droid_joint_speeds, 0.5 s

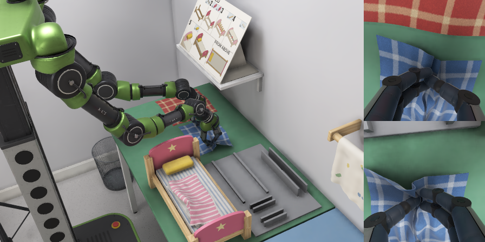R joints -17 24 59 -14 -46 -157, 649 -64 22, -2 0 -100, -100 -1 2, 0, tips 0 -15 142, 12 1 143, -12 -1 144. L joints -14 25 58 -13 -45 -159, 662 94 23, -1 0 -100, 100 1 -1, 0, tips 0 8 142, 12 3 143, -12 4 144. Torso joints 678. Base. Camera 28 -1399 1292, 27 74 -61, 91 -40 -8

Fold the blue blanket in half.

[0.00, -0.01, 0.09, 0.01, -0.07, -0.02, 1.00, 0.000, 0.000, 0.000, 0.000, 0.000, 0.000, 0.000, 0.000, 0.000, 0.00, -0.01, 0.08, 0.02, -0.07, -0.02, 1.00, 0.000, 0.000, 0.000, 0.000, 0.000, 0.000, 0.000, -0.006, 0.000, 0.000, 0.000, 0.000, 0.000]
